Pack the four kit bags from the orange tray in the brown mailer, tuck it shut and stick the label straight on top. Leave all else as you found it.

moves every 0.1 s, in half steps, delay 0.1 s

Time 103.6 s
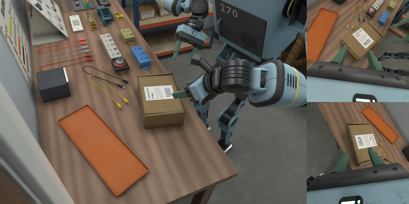C547 R531642437469569434411455495060e486592519 L524634391450571550571500570060e626614370

hold
hold
hold
hold
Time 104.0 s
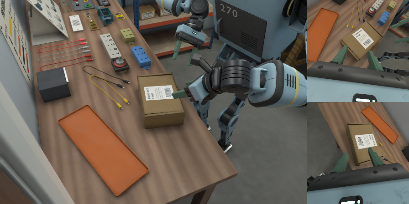C547 R531642437469569434411455495060e486592519 L524634391450571550571500570060e626614370

hold
hold
hold
hold
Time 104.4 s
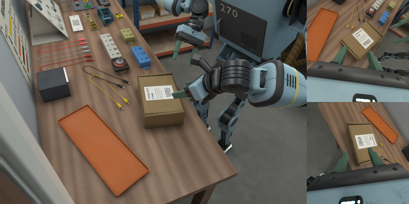C547 R531642437469569434411455495060e486592519 L524634391450571550571500570060e626614370

done
